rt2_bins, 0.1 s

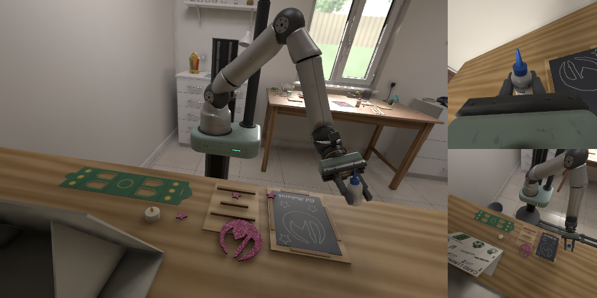R 487 453 91, 90 25 -35, 12 -92 -36, 33. Base. Camera 951 149 422, -88 -10 -46, -15 99 7

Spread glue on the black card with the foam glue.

0 129 125 129 150 135 114 190 128 128 128
